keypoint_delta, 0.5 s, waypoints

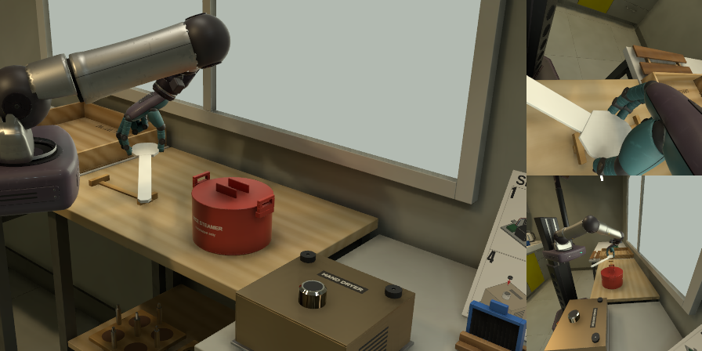R -272 593 1647, 3 100 -2, -99 3 -15, 58, tips 14 7 125, 24 80 126, 6 80 125, -10 43 56, -22 41 51. Base. Camera 735, 1 37 93, 100 -2 0

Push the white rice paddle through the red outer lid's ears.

R645473377474502462517499544t504541491i498478496m499480494r500499500l500500500 B500500500
